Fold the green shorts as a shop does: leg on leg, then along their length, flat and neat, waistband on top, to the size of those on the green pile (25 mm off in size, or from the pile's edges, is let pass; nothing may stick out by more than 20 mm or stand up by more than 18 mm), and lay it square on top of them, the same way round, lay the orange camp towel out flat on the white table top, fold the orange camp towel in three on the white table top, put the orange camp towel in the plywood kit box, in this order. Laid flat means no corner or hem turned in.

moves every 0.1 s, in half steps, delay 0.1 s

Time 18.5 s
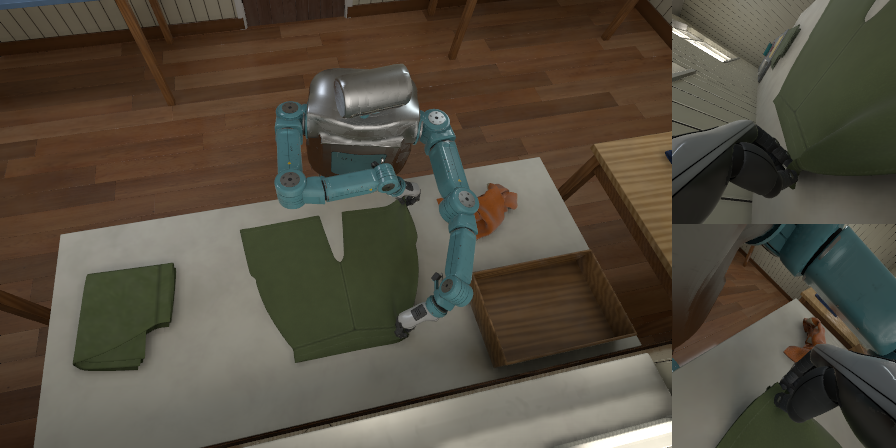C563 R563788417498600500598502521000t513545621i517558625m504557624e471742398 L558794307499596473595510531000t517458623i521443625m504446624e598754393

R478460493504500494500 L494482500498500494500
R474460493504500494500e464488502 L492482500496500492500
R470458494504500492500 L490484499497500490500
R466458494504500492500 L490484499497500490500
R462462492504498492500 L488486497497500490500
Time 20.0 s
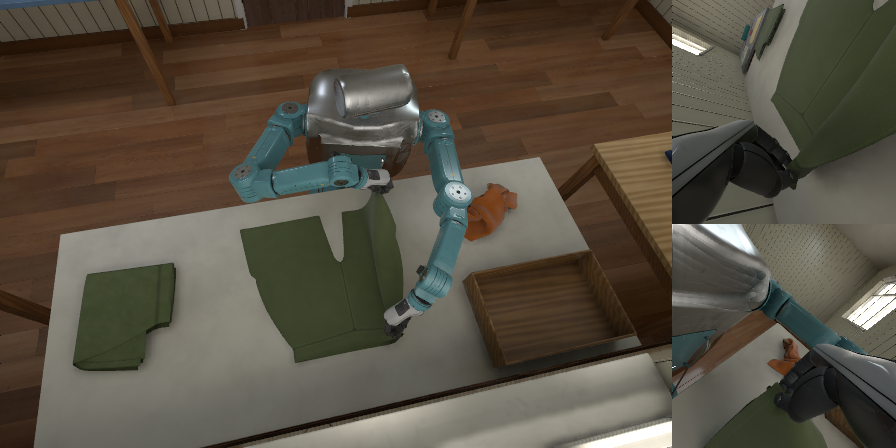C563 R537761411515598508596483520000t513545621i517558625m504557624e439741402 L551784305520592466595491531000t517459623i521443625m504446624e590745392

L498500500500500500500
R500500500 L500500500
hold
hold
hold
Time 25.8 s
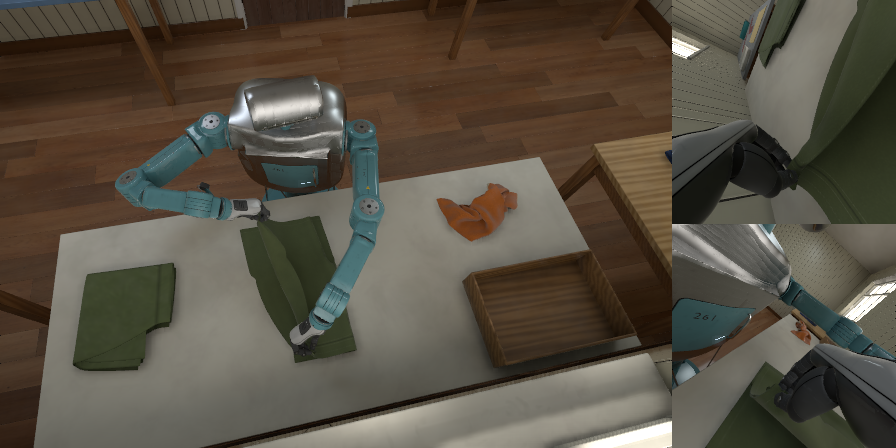C563 R441774390516598509596482521000t513545621i517558625m504557624e350756406 L487787292522591465594490532000t517459623i521443625m504446624e526746380

R472552494504500492500e476526531 L494520500494502496500
R476552493505500488500e476528533 L494524498494500496500
R478552493505500488500e480532531 L492528500494502494500
R480550495505500488500e484530529 L492528500494502496500
R484546497505500488500e487524525 L494526500494502496500
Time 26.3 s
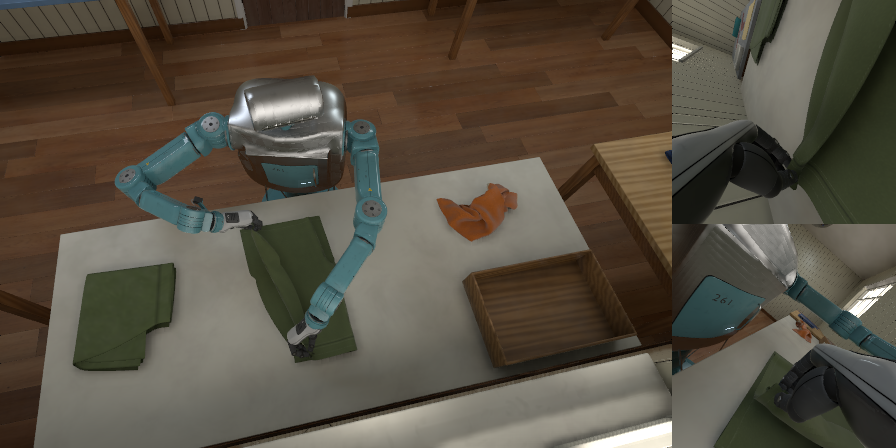C563 R434788388523596512595475520000t513545621i517558625m504557624e344764414 L485792292525588459594487531000t517459623i521443625m504446624e528748380

R488538497505500490500 L494520500494502496500
R492532498502500494500 L496518500
R496522498502500496500 L498514500498500498500
R498514498 L498510500
R498506500500500498500
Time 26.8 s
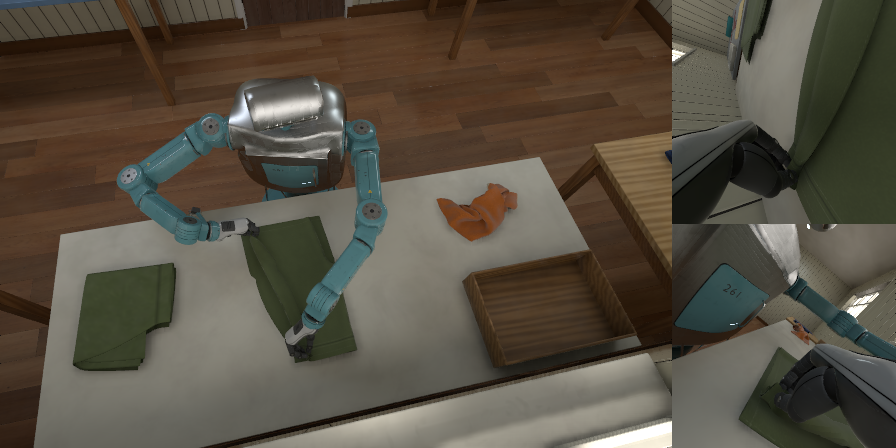C563 R431798388531594515592467519000t513545621i517558625m504557624e342769419 L483797292528585455594485531000t517459623i521444625m504446624e529751380

hold
R500500500
hold
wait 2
R502494500 L502498500
R504486500 L502494500
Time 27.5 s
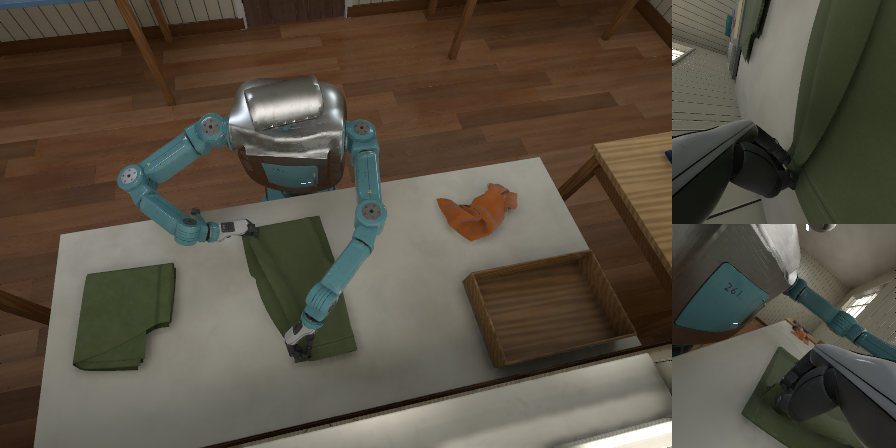C563 R431798388531594515592466519000t513545621i517558625m504557624e342770419 L483798292528585455594485531000t517459623i521444625m504446624e529751380

R506474502 L504488500
R510466503 L504482500
R514454503 L506476500
R518444505 L510474503
R522436507 L512470503
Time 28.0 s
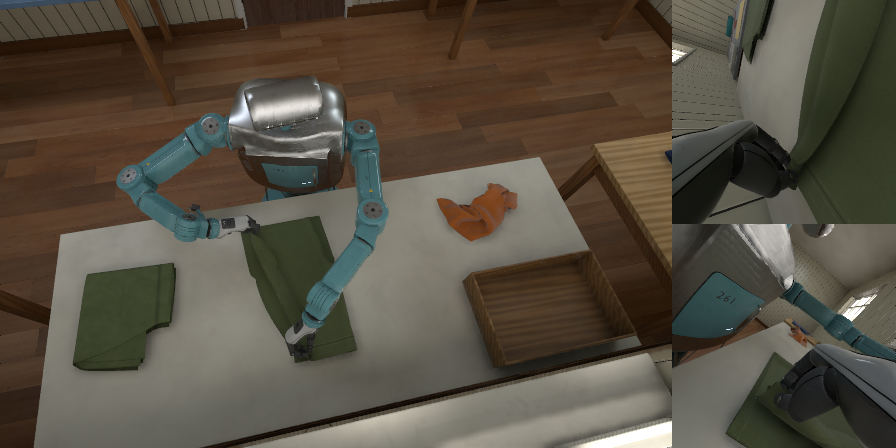C563 R433791388531594515592466519000t513545621i517558625m504557624e343767417 L484794292528585455594485531000t517459623i521443625m504446624e530749380

R528432508e516470473 L514466503
R532430506e520468469 L516466503
R536432508e522468467 L518466503
R538436508e526470467 L518468503
R538438508e528470467 L520472503
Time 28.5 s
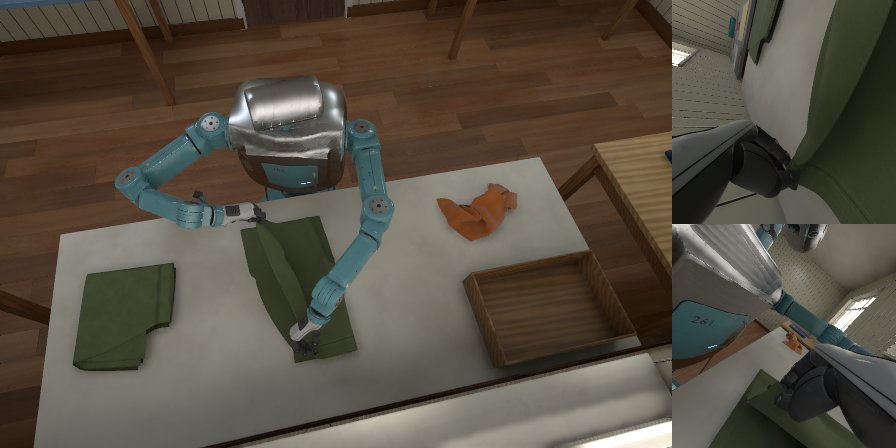C563 R441773390531594515592466519000t513545621i517558625m504557624e347760410 L488786293528585455594485531000t517459623i521443625m504446624e533745380

R542438508e530468468 L522472505500500502500
R545440510e534466466 L524474505500500504500
R549440511e540462466 L524474505502500508500
R553442513e544460466 L528474506503500510500
R557446513e548460469 L530474506503500510500
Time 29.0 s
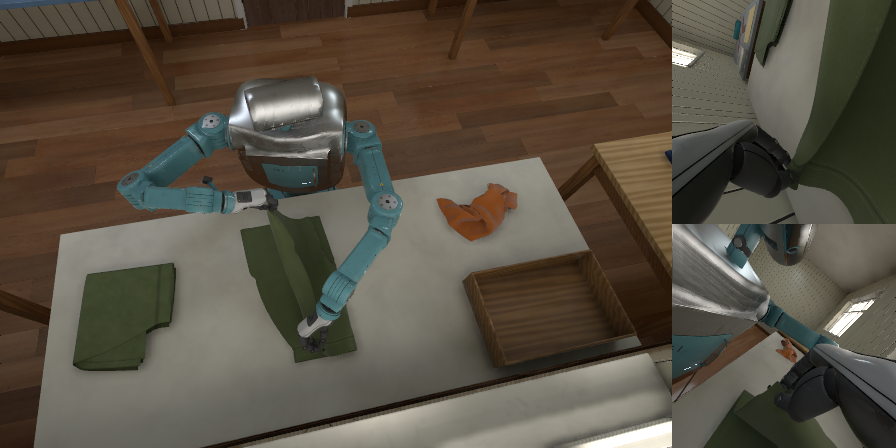C563 R452757392531594515592466519000t513545621i517558625m504557624e356751400 L494779294525586455594488531000t517459623i521443625m504446624e539742382

R561450513e552460469 L532478506503498510500
R565454514500500502500e558454471 L536478506501498510500
R567462514498500508500e564450473 L538480506501500510500
R571466516495500518500e577432478 L540478508503500510500
R573472518495500526500e593418485 L540480508503500510500
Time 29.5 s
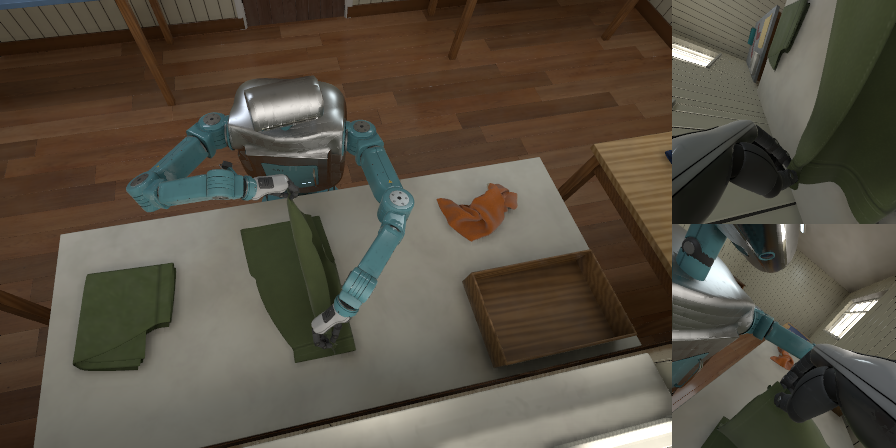C563 R469744396528595515593469520000t513545621i517558625m504557624e371739392 L502772296517589457595497531000t517459623i521443625m504446624e547741384

R571476516494500528500 L540482506502500508500
R565480516492500528500 L536486506502500508500
R555486513493500524500 L530490506502500506500
R545490510495500518500 L524492505502500506500e516494507
R534494506497500512500t505521490 L518494503
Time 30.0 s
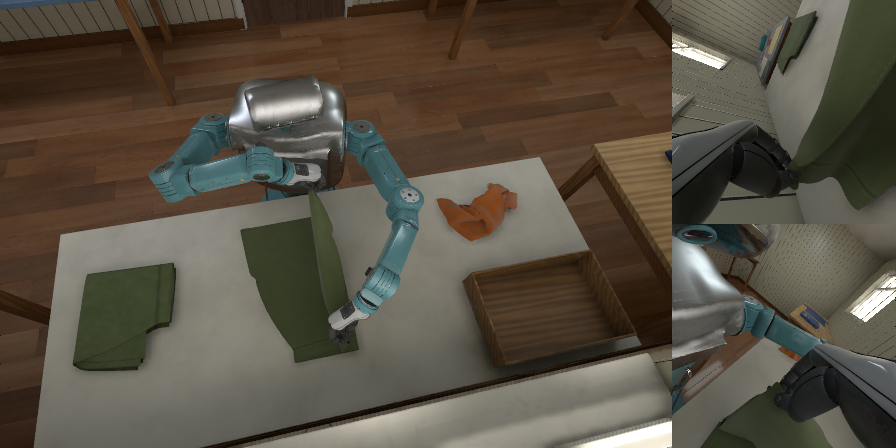C563 R485739400505599510598493521000t513545621i517558625m504557624e395721391 L511768298510591459595503531000t517459623i521443625m504446624e554742386

R522496505498500508500 L512496503502498502500
hold
hold
R500500500
hold
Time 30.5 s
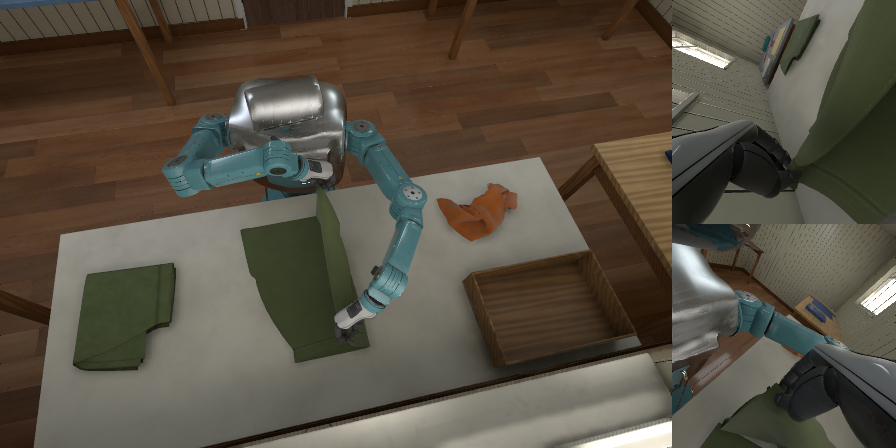C563 R490738401498600509598500521000t513545621i517559625m504557625e402717392 L514767298509591461595505532000t516458623i521443625m504446624e555741387

hold
hold
hold
hold
hold
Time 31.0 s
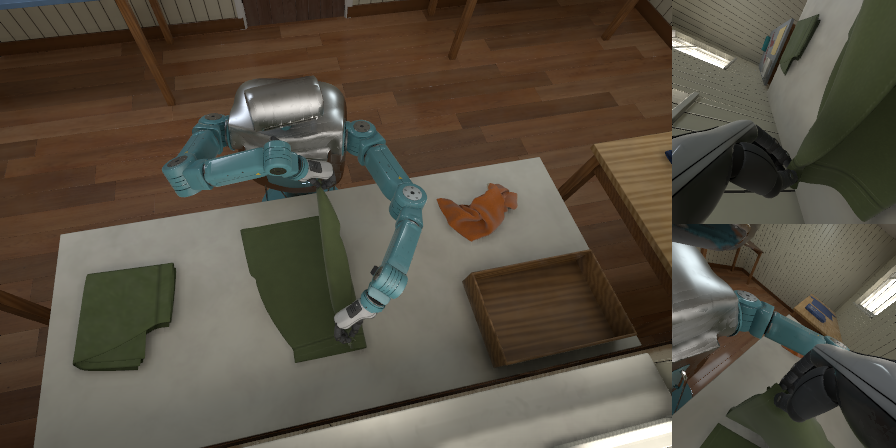C563 R491738401498600509598500521000t513545621i517559625m504557625e402717392 L514767298509591461595505532000t516458623i521443625m504446624e555741387

hold
hold
hold
hold
hold
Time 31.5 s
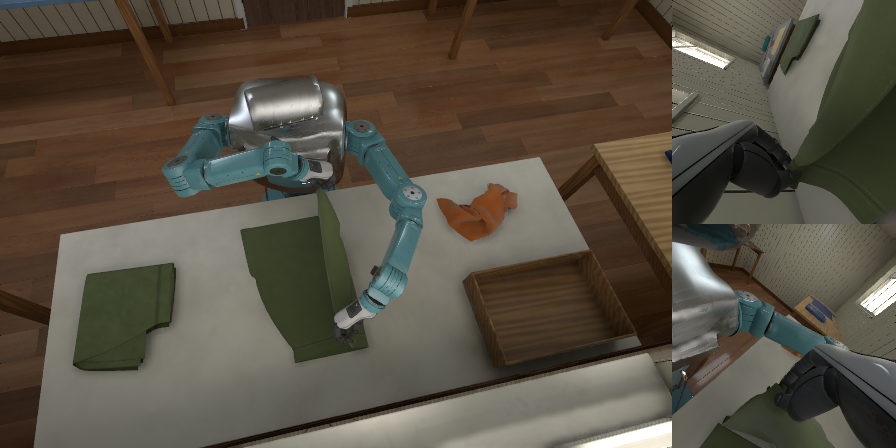C563 R490738401498600509598500521000t513545621i517559625m504557625e402717392 L514767298509591461595505532000t516458623i521443625m504446624e555741387

hold
hold
hold
hold
hold
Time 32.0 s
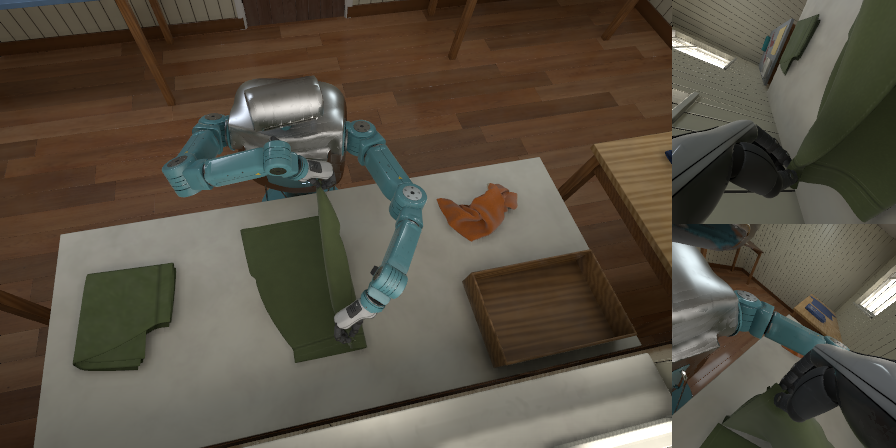C563 R490738401498600509598500521000t513545621i517559625m504557625e402717392 L514767298509591461595505532000t516458623i521443625m504446624e555741387

hold
hold
hold
hold
hold
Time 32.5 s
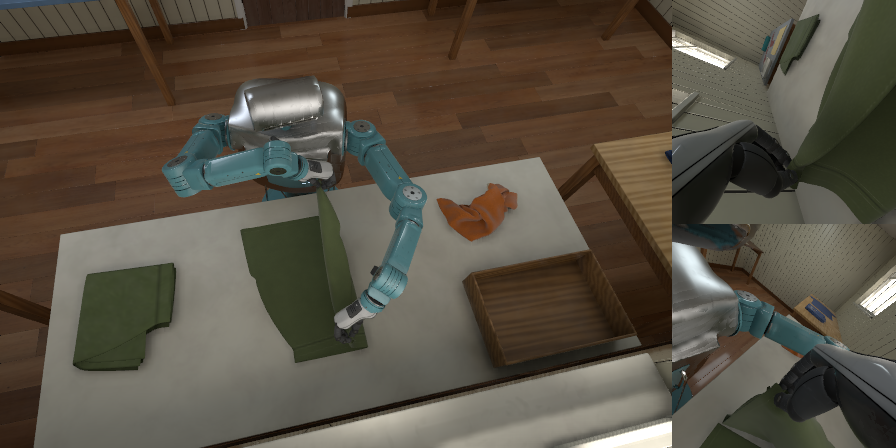C563 R490738401498600509598500521000t513545621i517559625m504557625e402717392 L514767298509591461595505532000t516458623i521443625m504446624e555741387

hold
hold
hold
hold
hold
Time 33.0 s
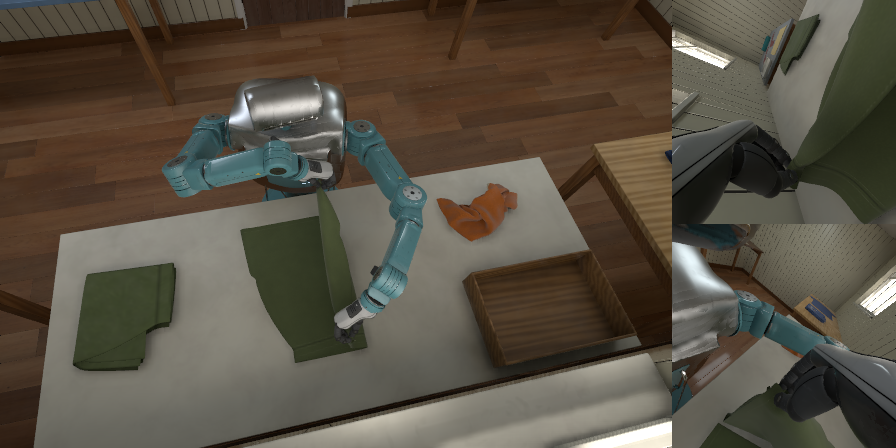C563 R490738401498600509598500521000t513545621i517559625m504557625e402717392 L514767298509591461595505532000t516458623i521443625m504446624e555741387

hold
hold
hold
R500502500
R500506500
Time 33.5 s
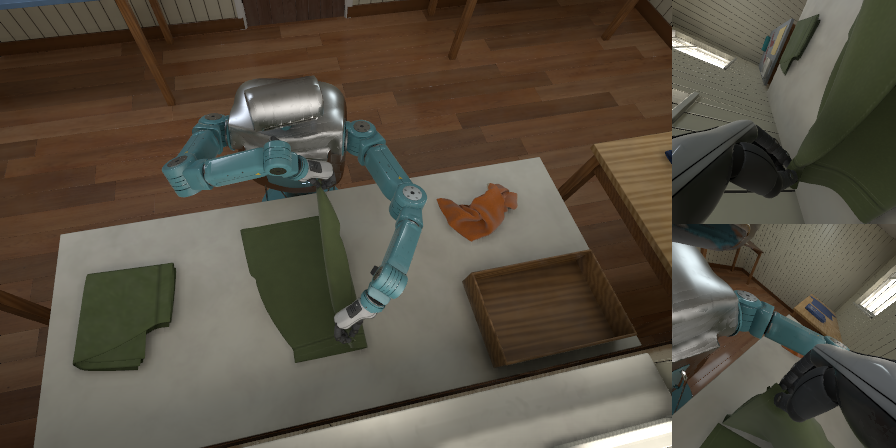C563 R490738401498600509598500521000t513545621i517559625m504557625e402717392 L514767298509591461595505532000t516458623i521443625m504446624e555741387

R498512500 L498502500
R496518500 L496502500498500500500
R494522498 L494504498
R490524497 L494504498
R482522497 L490504497
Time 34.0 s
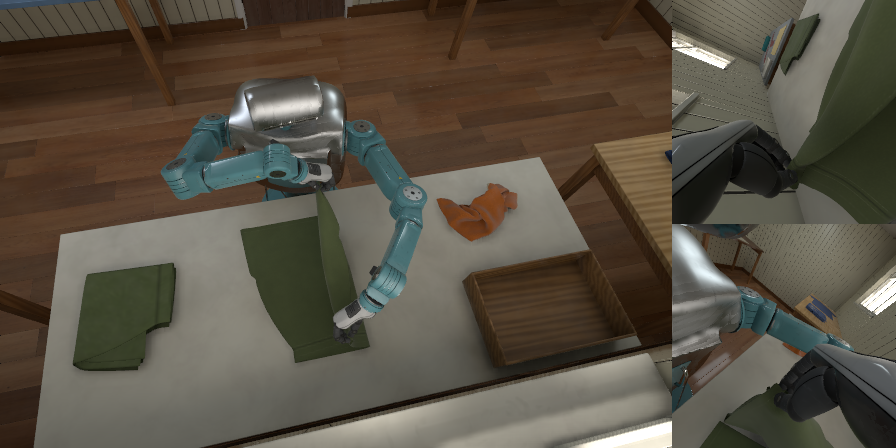C563 R490742401498600508598500521000t513545621i517559625m504557625e401719391 L513768298509591460595505532000t516458623i521443625m504446624e555741387

R470520494 L484504497498500500500
R455516490e454512499 L478504495
R441514487e444512503 L474506495498500500500
R433516486e440516505 L470506494
R433520486 L470506494498500500500
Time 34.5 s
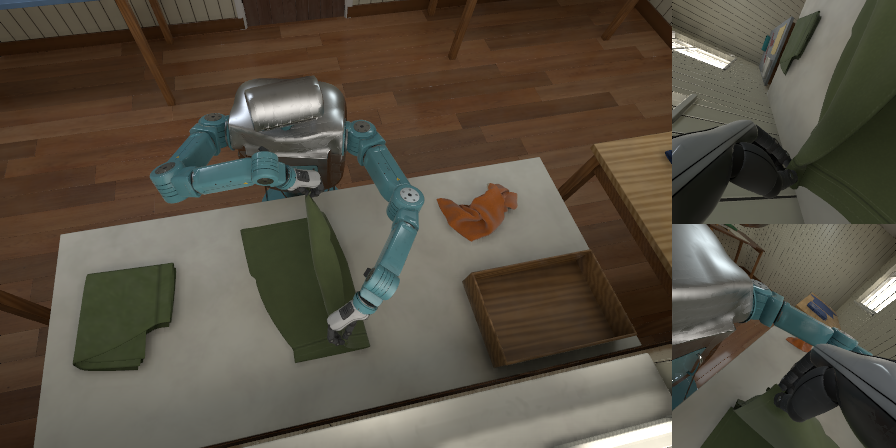C563 R480747398498600508598500521000t513545621i517559625m504557625e391723391 L509769297509591459595505532000t516458623i521443625m504446624e553742386

R435524486 L470510494
R437532487 L468514494498500500500
R439540487 L468518494
R439544487 L468520492498502500500
R443548489e445534517 L468522492
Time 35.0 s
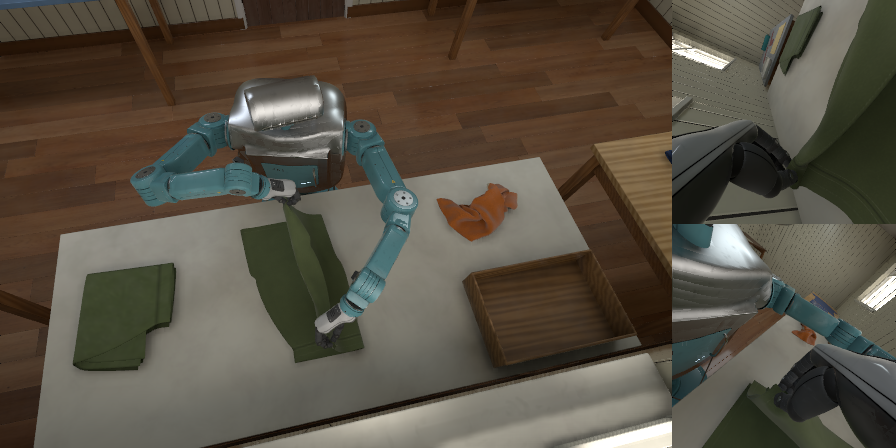C563 R463755395499600508598500521000t513545621i517559625m504557625e375732392 L501772295509590458595505532000t516458623i521443625m504446624e549743384

R447552489e449532519 L468524494498500500500
R453556489e453536519 L468530494
R456558492 L470532494498500500500
R458562492 L470536494
R462566492 L470540494498500500500
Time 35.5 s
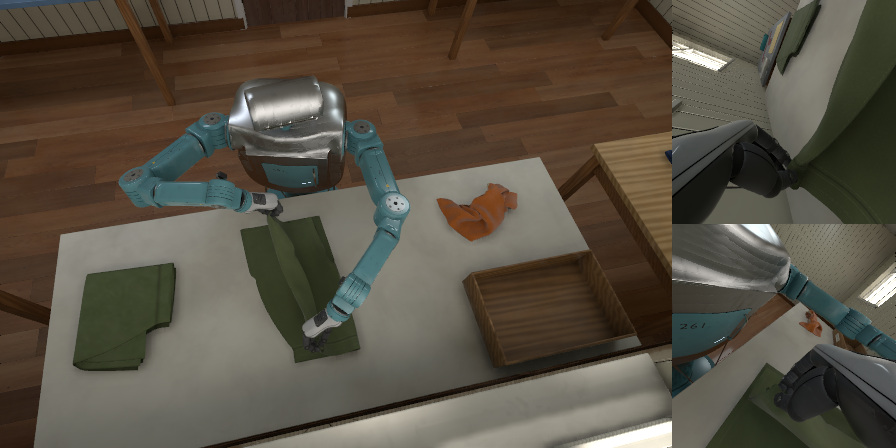C563 R449769392499600508598500521000t513545621i517559625m504557625e361742397 L492779294509590456595506531000t516458623i521443625m504446624e543746382

R468566494 L472542494498500500500
R472564496 L476540495
R478560497e477526519 L482538495498500500500
R482556497 L484536497
R486550497 L490532497498500500500
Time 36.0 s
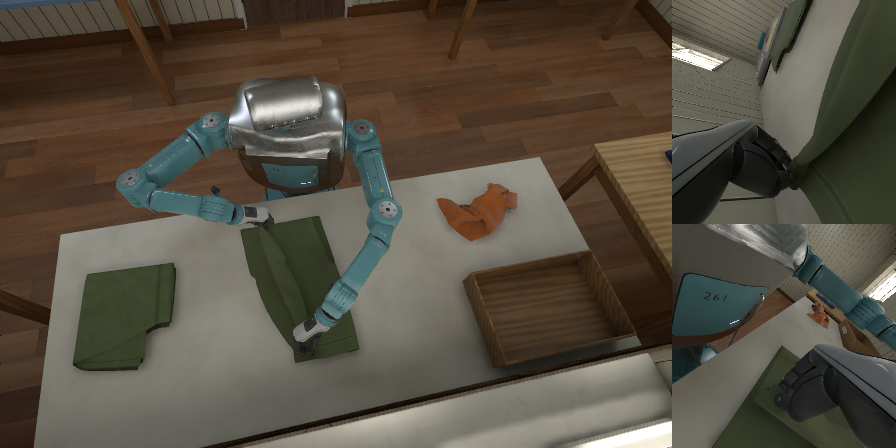C563 R441786391498600509598500521000t513545621i517559625m504557625e354752403 L486790292509589455595506531000t516458623i521443625m504446624e539752381

R490542499 L492528498
R494532500 L494522500
R496526500 L496518502
R498518500 L498512500
R500512500 L498508500
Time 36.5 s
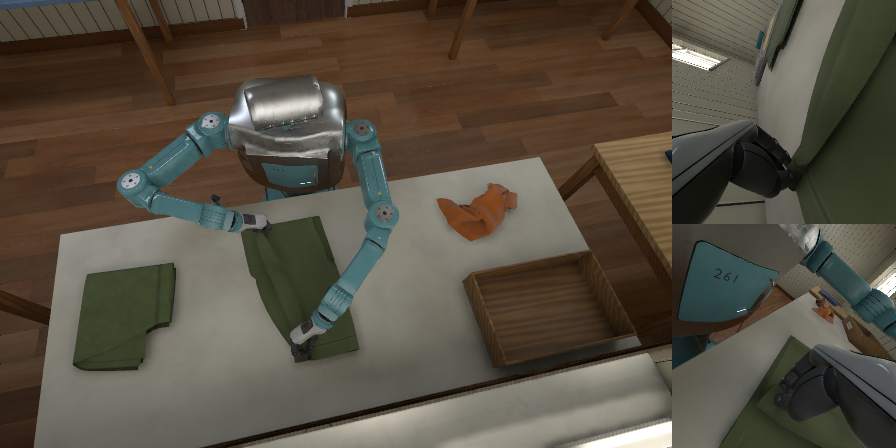C563 R439796390498600509598500521000t513545621i517559625m504557625e351757405 L484797292509589454595506531000t516458623i521443625m504446624e538755381

R500506500
L500502500
hold
hold
hold
R496500500 L500502500
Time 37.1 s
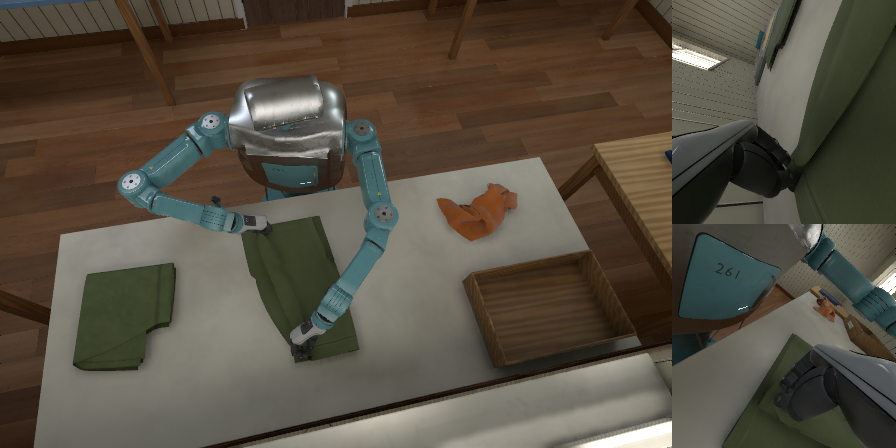C563 R439798390498600508598500521000t513545621i517559625m504557625e351757405 L483798292509588454595506531000t516458623i521443625m504446624e537756381

R492502500
R490502499
R490502499 L500502500
R490502499
R490502499t505518491i503481492m500492496 L498504500
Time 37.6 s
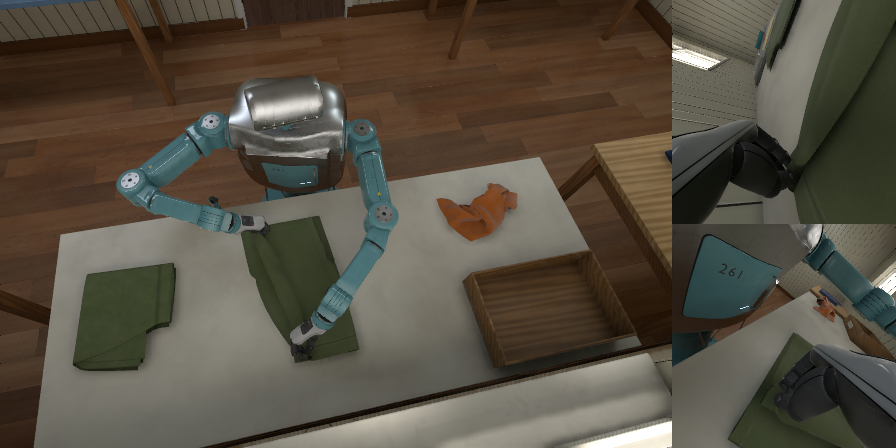C563 R437798390498600508598500521000t513545621i517559625m504557625e350758406 L483798292509588454595506531000t516458623i521443625m504446624e537756381

R492502500t504513494i503485494m500494497 L496502498t500493498i500508498m500500499
R494502500t503511496i502486495m500494498 L496502498t499501500i500502499m500497501e496492498
R494502500t501506498i499490497m501497499 L494500498t499507501i500498500m500495501
R494500498t501496501i499497499m500501500 L494500500t499507501m500495501
R494500498t500488502i500504500m500505500 L494500500t499510501i500494500m500494501
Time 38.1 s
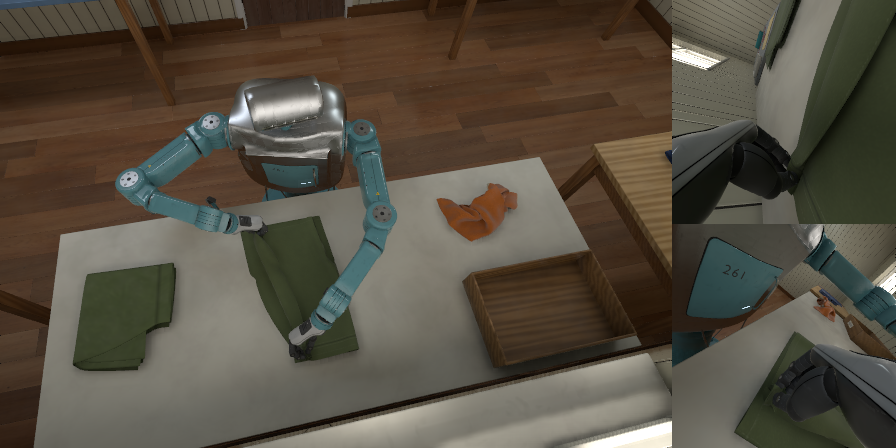C563 R435798390498600508598500521000t515544622i521558625m504557625e349758407 L482798291509589454595506531004t516462624i521443625m504443625e536755381

R494500498t500489503i500502500m500503501 L494500498i500496500m500497501
R494500500t501486502i500508500m500507501 L494500498t499509500i500495500m500495500
R494500500t501493501i500504500m500503500 L494500500t500503500i500498500m500498500
R494500500t500493500i500506500m500506500 L494500500t500503500i500495500m500495500
R496500498t500499500i500501501m500502500 L494500500i500497500
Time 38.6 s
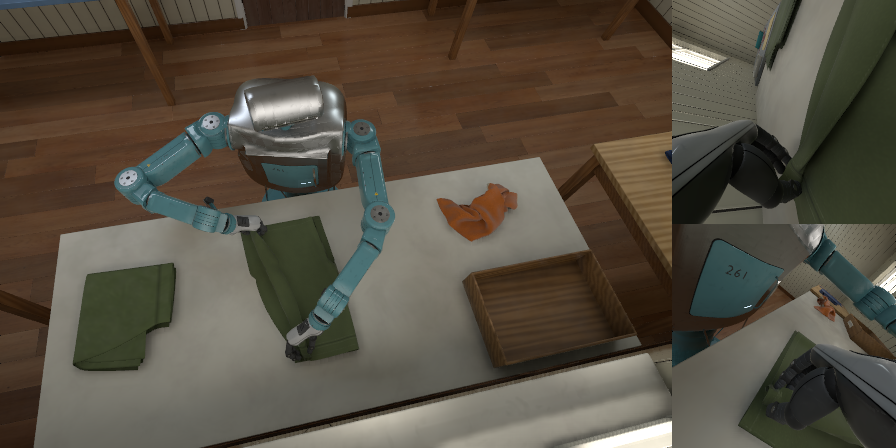C563 R433798390498600508598500521019t515529625i521564625m504563625e348758408 L481798291509589454595506531021t514472624i521437625m504437625e535755380

R496500498t500496500i500505500m500505500 L494500498t501504500i500495500m500495500
R494500500t500499500i500502500m500502500 L496500498t501502500i500498500m500498500
R494500500t500495500i500506500m500506500 L494500500t501505500i500495500m500495500
R494500498t500499500i500502500m500501500 L494500500t500502500i500497500m500497500
R494500498t500494500i500506500m500506500 L494500498t500505500i500494500m500494500
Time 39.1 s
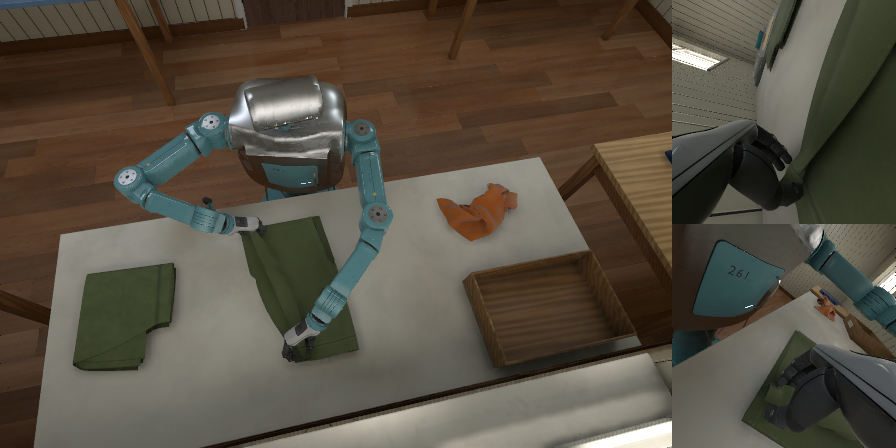C563 R432798389498600508598500521030t515525625i521569626m504570625e347758409 L479798291509589454595506531031t515476624i521431625m504430625e533755380

R494500500t500498500i500501500m500501500e496492504 L494500498t500502500i500498500m500498500
R494500500t500493500i500506500m500507500 L494500500t500506500i500494500m500495500
R496500498t500498500i500501500m500501500 L494500500t500502500i500498500m500498500
R496500498t500493500i500506500m500506500 L494500498t500507500i500494500m500494500
R494500500i500505500 L496500498t500505500
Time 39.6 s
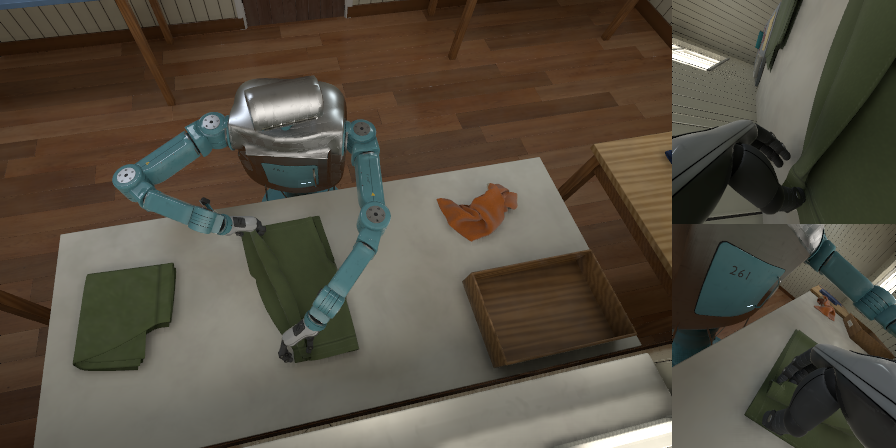C563 R431798389498600509598500521040t515519625i521574626m504575625e346757410 L478798291509588454595506531042t515481624i521425625m504425625e532755380

R496500500m500504500 L498500500
hold
Lt501500500
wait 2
R498500500 L498500500498500500500
R494500498 L494500500
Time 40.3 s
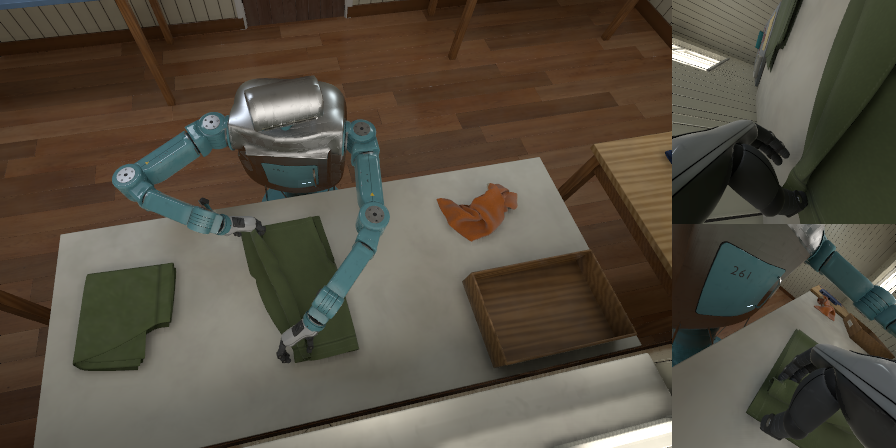C563 R430798389498600508598500521049t515515625i521579626m504579625e346757411 L477798290509588454595506531050t515486624i521421625m504421626e531755380

R490500495 L492500498498500502500
R488500495 L488502497496500502500
R484500495 L486502497496500502500
R482500495 L484500499496500502500
R482502495 L484500499496500504500
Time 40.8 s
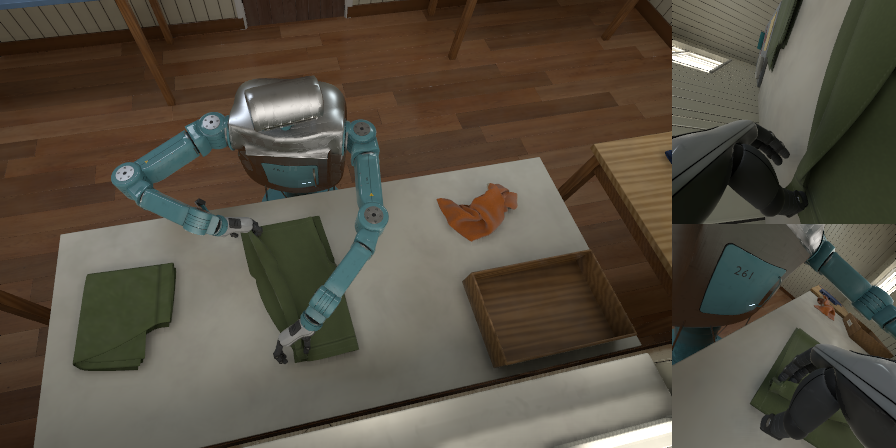C563 R427798388498600508598500521049t515515625i521579626m504579625e345757412 L475798290508587452595508531050t515486624i521421625m504421626e530756380

R482502493 L484502497496500504500
R482500493 L484500497496500504500
R482500493 L484500497494500504500
R482500495 L484502497
R482500493 L484502497496498504500
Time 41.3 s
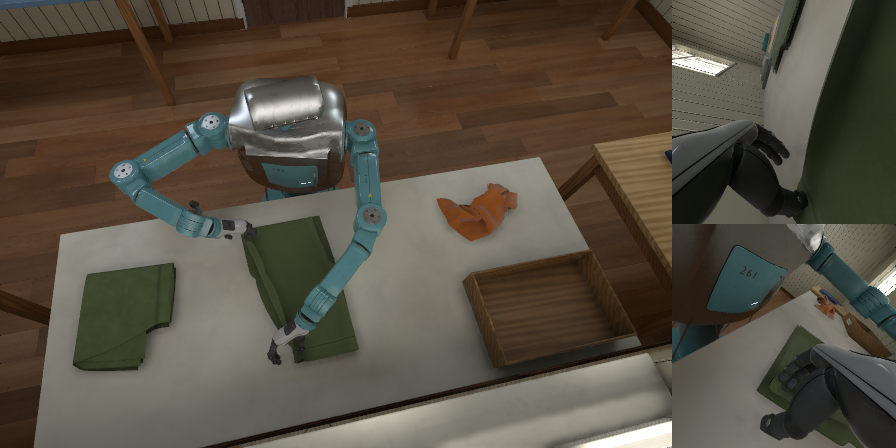C563 R422798386498600509598500521049t515515625i521579626m504579625e343757414 L470798289506585448594513530050t515486624i521421625m504421626e529757380

R482500493 L484500497496498504500
R484502493 L484500497494500504500
R484502495 L486502497
R486500495 L486502499496500502500t500499501
R488500495 L490500499
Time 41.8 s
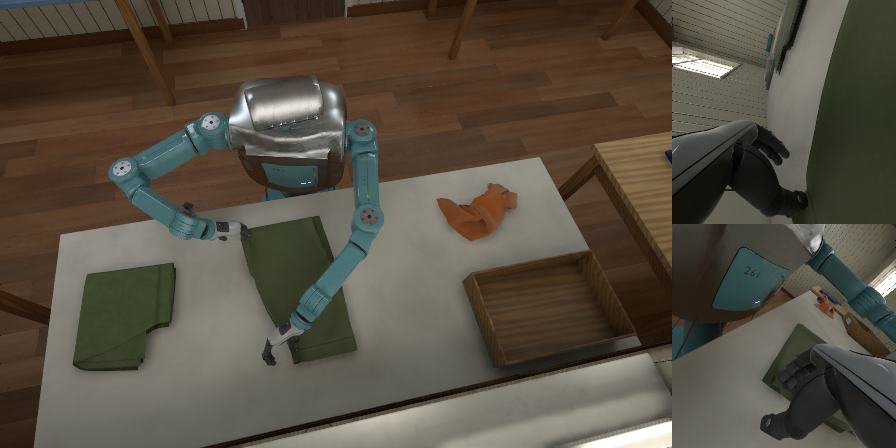C563 R418799385498600509598500521050t515515625i521580626m504579625e341758417 L466798288504583445594516531051t515486624i521421625m504421626e527758380

L494500498498500502500
R496502498
hold
R500500500 Lt501499499
hold
Lt501499499
hold
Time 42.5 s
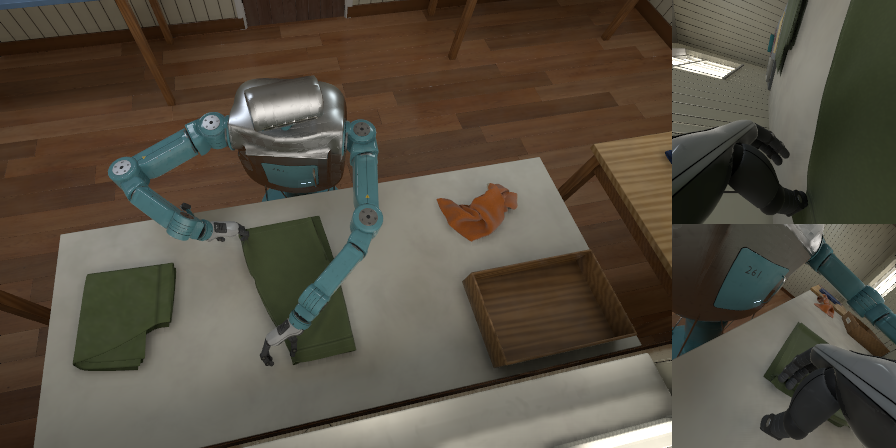C563 R416799384498600508598500521049t515515625i521579626m504579625e341758417 L465798288503582444594517530050t515486624i521421625m504421626e526758380

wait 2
R500498500 L500498500
R500494500 L500494502
R498490500 L500488502500504500500
R498486500500502500500m500501500 L500482502502506498500
R498482498500508500500 L502476502504510496500t500501500
R500478498500512500500t500499500 L502472506504514496500i500499500m500499500
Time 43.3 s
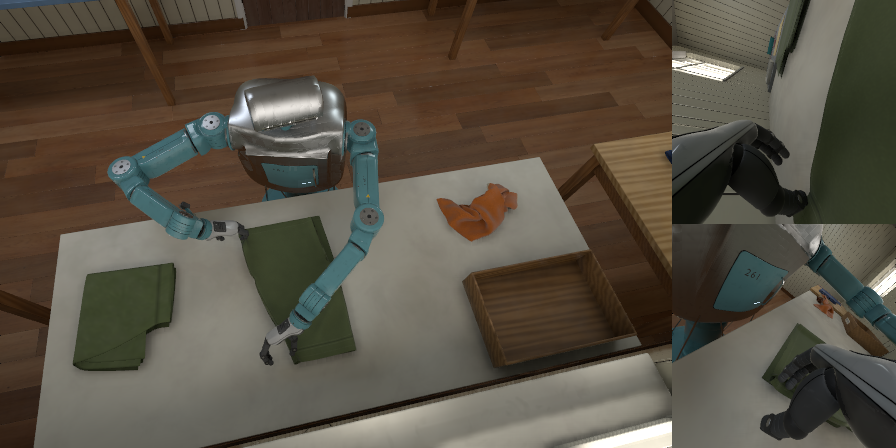C563 R416797384498600509598500520050t515515625i521579626m504579625e341757417 L465796288502583444594516528050t515485624i521421625m504421626e527757380

R500474496498516500500 L504470508504518494500
R500474496498518500500i500501500 L505468510506520494500
R500474494500520502500 L505470516506522494500
R500474492500522502500t500499500m500501500e496480508 L509474521506524492500t500501500i500499500m500499500
R503478488498524500500 L515478527506526492500
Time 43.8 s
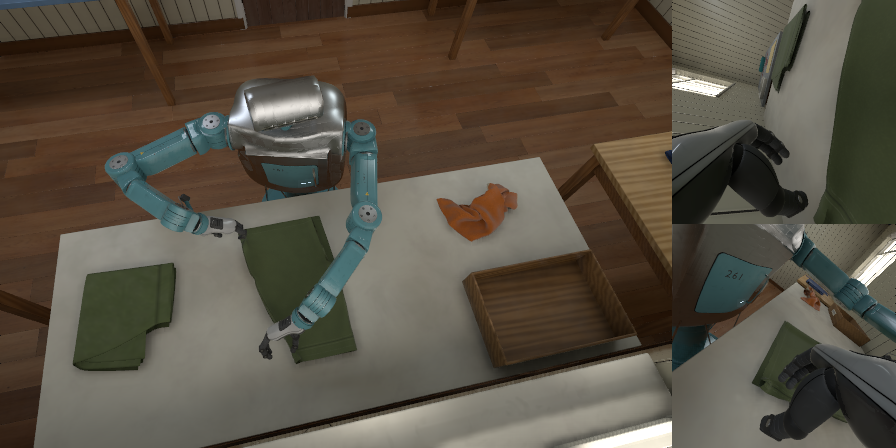C563 R416790383499600508600501506051t515514625i521580626m504580625e339754419 L466788291497585448599511513051t515486624i521420625m504420626e524753379

R505484486498524500500i500501500 L516480533508526492500t500502500
R511486481498526500500 L520484539508526492500
R515486477498528500500t500499500m500501500 L524482543508528492500i500499500m500499500
R518486473498528502500 L527484550509528490500
R520488469500528502500t500498500i500501500m500501500 L529486552511530491500i500499500
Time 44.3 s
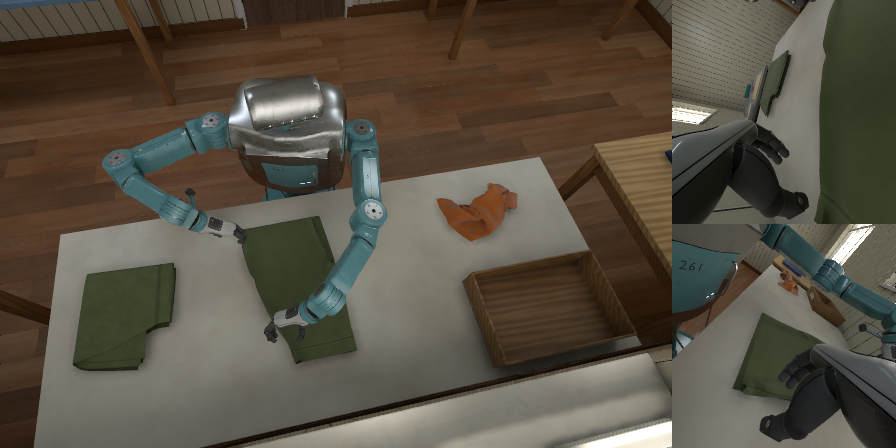C563 R418785379500600507598501483053t515513625i521581625m504581625e339751420 L470783301492589455599504489054t515488624i521419625m504419625e528750380

R522490463500528500500t500499500 L529488554511530491500e532486504
R524490463498530500500t500499500i500502500m500501500 L529488556511530491500t500501500i500499500m500499500
R526490463496530502500i500501500 L529490556511532491500
R526492463498530502500t500499500i500501500m500501500e517484477 L529492556511532491500t500502500i500499500m500499500
R524496463498532500500e519480479 L527496554511532491500i500499500m500499500
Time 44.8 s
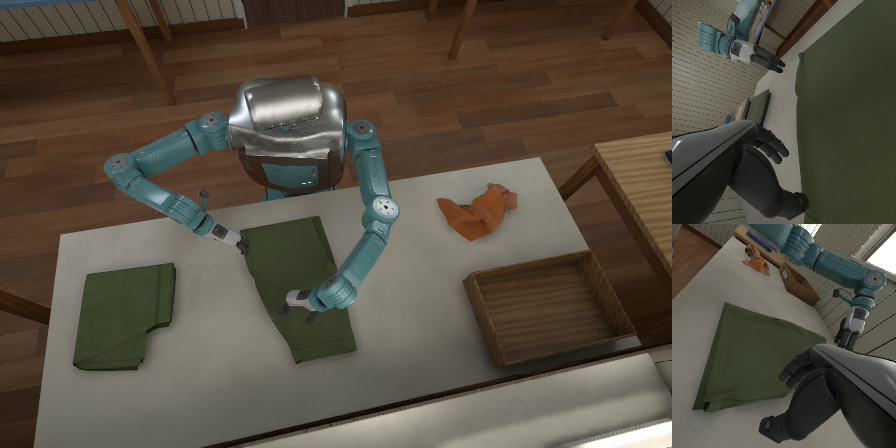C563 R424783370500600506590502457055t515512625i521582625m504582625e343749414 L478780315488593465593498462056t515488624i521418625m504418625e536748381

R526496467498532500500t500498500i500501500m500501500e519484479 L525498551511532491500i500499500m500499500
R526498471496530500500 L521500551511532489500i500499500
R524502471498530502500i500501500m500502500 L519502549511532489500t500501500i500499500m500499500
R522502471498530502500 L519504547511530491500i500499500
R523502473498530502500i500501500 L519504549511530491500i500499500m500499500
